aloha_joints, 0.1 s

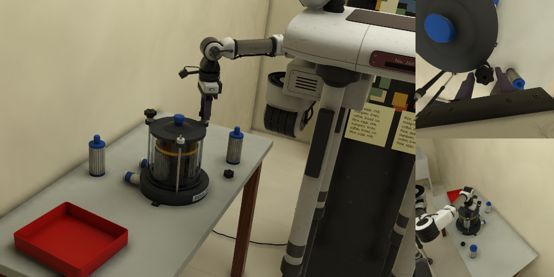R joints 97 108 -80 133 -70 85 2, 543 -152 260, 0 0 -100, 57 -82 1, 47. Torso joints 664. Base. Camera -6 1224 880, 32 -84 -43, -91 -40 9
[1.686, 1.887, -1.389, 2.321, -1.224, 1.483, 0.039, 0.43, 0.664, 0.000, 0.000, 0.000]

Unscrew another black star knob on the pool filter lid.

[1.686, 1.897, -1.390, 2.323, -1.222, 1.478, 0.568, 0.43, 0.664, 0.000, 0.000, 0.000]
